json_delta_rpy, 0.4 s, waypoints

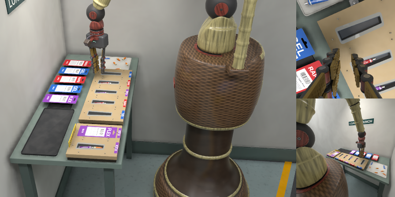R 561 -77 79, -1 1 -100, -92 38 1, 23. Camera 339 1397 871, -1 -84 -54, -100 -1 3

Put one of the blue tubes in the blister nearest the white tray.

{"arm": {"position": {"x": 10.4, "y": -65.9, "z": 0.0}, "rotation": {"roll": -0.5, "pitch": -0.2, "yaw": -34.1}}}
